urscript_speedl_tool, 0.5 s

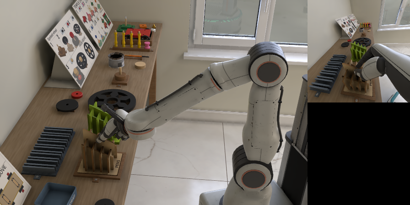R -181 891 1226, -64 75 16, 22 -2 98, 0, tips 21 56 176, 24 76 178, 9 64 89, -15 61 79, -31 59 72. Base. Camera 1023, 1 52 86, 100 -1 0

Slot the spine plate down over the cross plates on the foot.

speedl(in_tool([-0.017, 0.000, 0.021, 0.00, 0.00, 0.00]), a=5)
rq_move(254)
set_thumb([0.000, 0.000, 0.000])
set_index([0.000, 0.000, 0.000])
set_middle([0.000, 0.000, 0.000])
set_ring([0.000, 0.000, 0.000])
set_little([0.000, 0.000, 0.000])
set_base([0.000, 0.000, 0.000])
